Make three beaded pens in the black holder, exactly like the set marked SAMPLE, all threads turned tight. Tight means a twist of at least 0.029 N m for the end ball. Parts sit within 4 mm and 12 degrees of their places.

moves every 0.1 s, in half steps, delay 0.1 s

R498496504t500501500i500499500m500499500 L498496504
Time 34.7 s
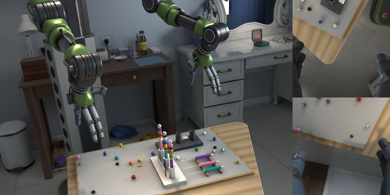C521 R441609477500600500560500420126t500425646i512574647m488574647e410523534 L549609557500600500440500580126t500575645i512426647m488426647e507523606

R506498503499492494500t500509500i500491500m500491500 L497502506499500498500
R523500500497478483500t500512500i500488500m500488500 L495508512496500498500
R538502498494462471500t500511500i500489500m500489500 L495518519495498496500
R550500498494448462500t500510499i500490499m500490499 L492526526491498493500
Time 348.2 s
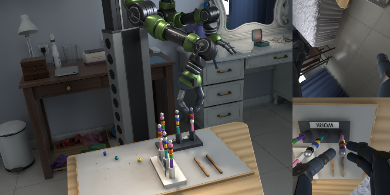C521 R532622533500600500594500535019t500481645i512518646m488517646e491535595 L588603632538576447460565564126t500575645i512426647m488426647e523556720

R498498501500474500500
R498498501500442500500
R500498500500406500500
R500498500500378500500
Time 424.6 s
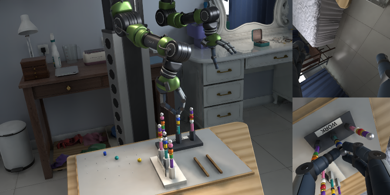C521 R518622529522597493592477469002t500490645i512510646m488508646e474544597 L588603631538576447460565564126t500575645i512426647m488426647e523556719

R501496506501648502500
R503498505503648501500
R504498507502648499500
R503498505502650499500
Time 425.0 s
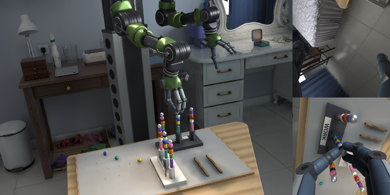C521 R518622530510597479543477413002t500490645i512510646m488508646e474544596 L588603631538576447460565564126t500575645i512426647m488426647e523556719

R503498505502650499500
R504498502502650499500
R505498501502650499500
R504498500502650499500
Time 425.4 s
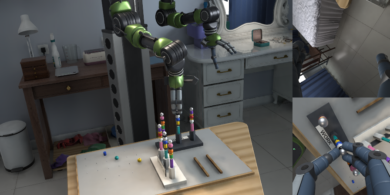C521 R519622530492597478468477408002t500490645i512510646m488508646e472545597 L588603631538576447460565564126t500575645i512426647m488426647e523556719

R504498500502650499500
R502498499500650500500
R502498496499650498500
R502498496499648498500
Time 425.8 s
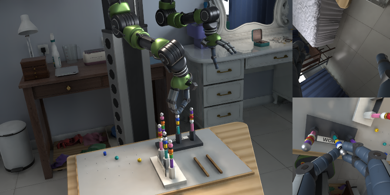C521 R519622529478597491412476459002t500490645i512510646m488508646e470546599 L588603631538576447460565564126t500575645i512426647m488426647e523556719

R501498497499646498500
R501498497499634498500
R501498497499614498500
R501498497498578497500
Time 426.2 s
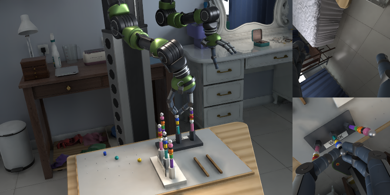C521 R519622529478597508408476531002t500490645i512510646m488508647e469548601 L588603631538576447460565564126t500575645i512426647m488426647e523556719

R500498500
hold
R499498503498506501500
hold
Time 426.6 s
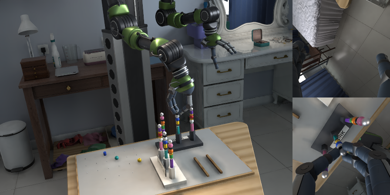C521 R519622528482597513419478554002t500490645i512510646m488508647e469548602 L588603631538576447460565564126t500575645i512426647m488426647e523556719

hold
R498498501
Rt500502499i500498499m500498499
hold
R497498502
Rt500503499
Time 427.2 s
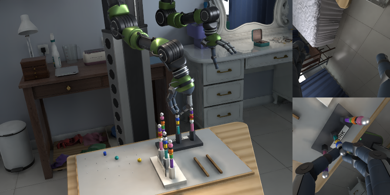C521 R519622528481597512419477554003t500489645i512510646m488508646e469548602 L588603631538576447460565564126t500575645i512426647m488426647e523556719

R497498502
hold
hold
Rt500502500i500499500m500499500
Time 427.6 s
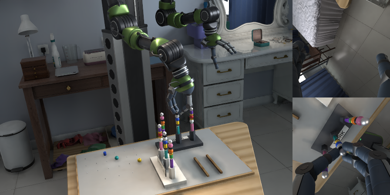C521 R519622528481597512419477554003t500489645i512510646m488508646e469548602 L588603631538576447460565564126t500575645i512426647m488426647e523556719

Rt500501500i500500501m500499500
Rt500498500i500502500m500502500
Rt500497500i500503500m500503500
Rt500496500i500504500m500504500
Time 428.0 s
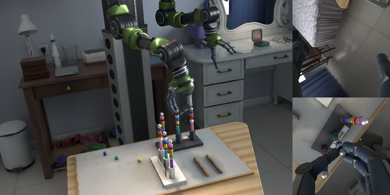C521 R519622528481597512419477554006t500488645i512512647m488510647e469548602 L588603632538576447460565564126t500575645i512426647m488426647e523556719

Rt500494500i500507500m500508500
Ri500504500
Ri500503500
hold
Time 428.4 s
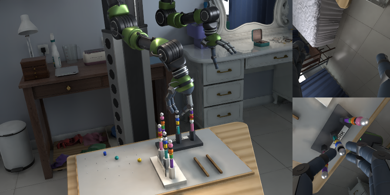C521 R519622528481597512419477554017t500482646i512517647m488516647e469548602 L588603631538576447460565564126t500575645i512426647m488426647e523556719

hold
R499498503500484500500
R500498504500456500500
R499498505500422500500
R500498507500390500500
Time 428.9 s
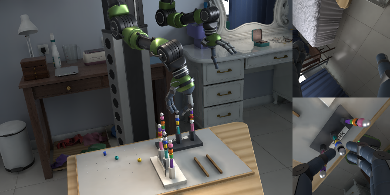C521 R519622529479597510413477544019t500482646i512517647m488518647e469548602 L588603631538576447460565564126t500575645i512426647m488426647e523556719

R500500507502368499500
R501500509502356499500
R501500509502352499500
R500498507501350497500
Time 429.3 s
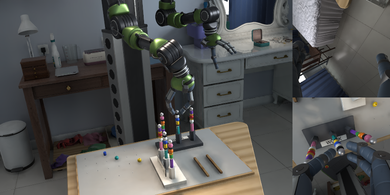C521 R518623529477597493407476471019t500482646i512517647m488518647e470547600 L588603631538576447460565564126t500575645i512426647m488426647e523556719

R497498506501350497500
R495498508502350499500
R494498506502350499500
R494498506503350501500
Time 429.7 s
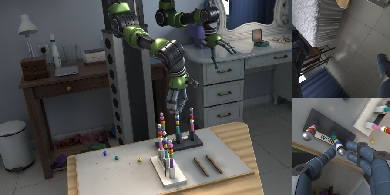C521 R518623530490597479456476413019t500482646i512517647m488518647e471545598 L588603631538576447460565564126t500575645i512426647m488426647e523556719

R493498504503350501500
R493498504503350501500
R494496501503350501500
R494496501501350502500
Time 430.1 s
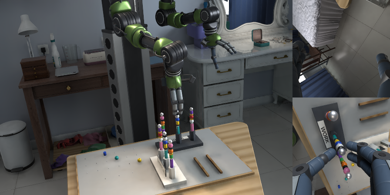C521 R518622529508597478532477408019t500482646i512517647m488518647e473544596 L588603631538576447460565564126t500575645i512426647m488426647e523556719

R493498500501350502500
R493498500501348502500
R495498499501348502500
R496498498501348502500
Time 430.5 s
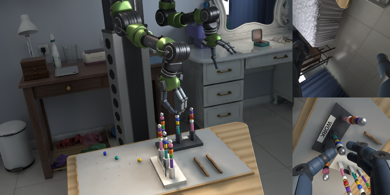C521 R517622529521597490588477459019t500482646i512517647m488518647e474544597 L588603631538576447460565564126t500575645i512426647m488426647e523556719

R498498497499350503500
R498498497499350505500
R501498497494350510500
R502500499492348514500
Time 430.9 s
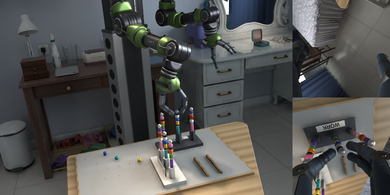C521 R518622528522597506594477525019t500482646i512517647m488518647e473545598 L588603631538576447460565564126t500575645i512426647m488426647e523556719

R502498499486348515500
R503498501482350513500
R501498502480350509500
R502498503478350506500
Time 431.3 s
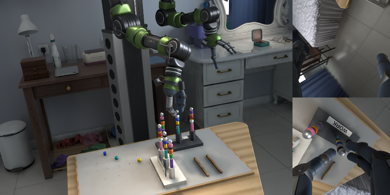C521 R518622528505599512539487591019t500482646i512517647m488518647e470549606 L588603631538576447460565564126t500575645i512426647m488426647e523556719

R502498503478358502500
R501498502478374499500
R500498500484404496500
R499498498488440495500
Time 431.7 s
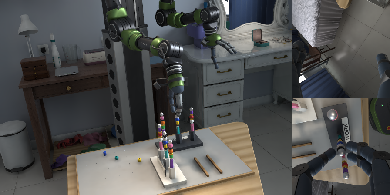C521 R518623529499600503471497596019t500482646i512517647m488518647e464553613 L588603632538576447460565564126t500575645i512426647m488426647e523556719

hold
hold
hold
hold
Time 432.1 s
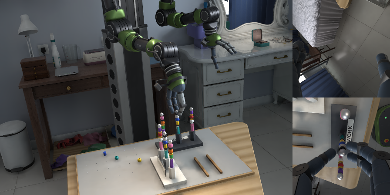C521 R518623528500600500458500591019t500482646i512517647m488518647e462554615 L588603631538576447460565564126t500575645i512426647m488426647e523556719

hold
Rt500505500i500495500m500495500
hold
Rt500505500i500495500m500495500
Rt500505500i500494500m500494500
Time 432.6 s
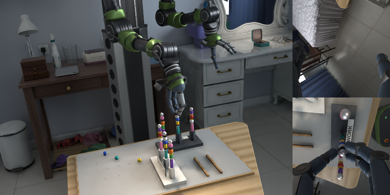C521 R518622528500600500459500591010t500486646i512513647m488513647e462554615 L588603631538576447460565564126t500575645i512426647m488426647e523556719

Rt500505500i500495500m500495500
Rt500505500i500494500m500494500
Rt500500499i500494500m500499500
Rt500503499i500497499m500497499
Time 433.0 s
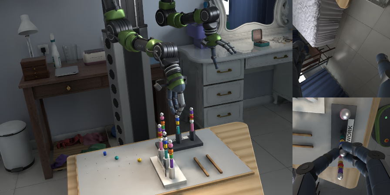C521 R518622528500600500459500591003t500489646i512509648m488510648e462554615 L588603631538576447460565564126t500575645i512426647m488426647e523556719

Rt500506497i500496497m500495497
Rt500507497i500498498
R499498503500516500500t500507497i500496498m500495498
R499498503500546500500
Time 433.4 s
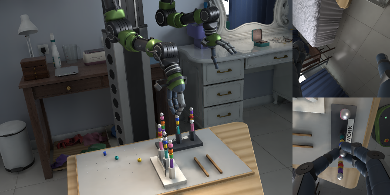C521 R518623528500600500459500591001t500490645i512508647m488509646e462554615 L588603631538576447460565564126t500575645i512426647m488426647e523556719

R498496504501582502500t500506498
R498496504501614502500
R498496501500636500500
R498496501498648501500
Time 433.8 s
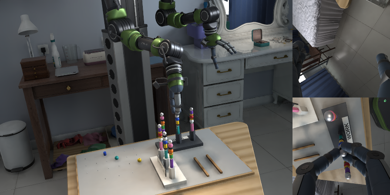C521 R518623529500600502499498600001t500490645i512508647m488509647e465553613 L588603631538576447460565564126t500575645i512426647m488426647e523556719

R497496499497654502500
R497496499498654504500
R497496499498656504500
R497496502499654503500
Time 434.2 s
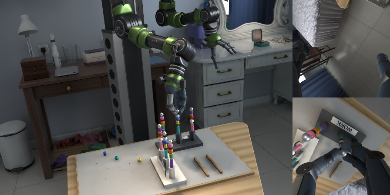C521 R518623529501600501578499562001t500491645i512508647m488509647e476546603 L588603631538576447460565564126t500575645i512426647m488426647e523556719

R496496505499646503500
R496496505502632503500
R496494505502602503500
R496494505504564502500
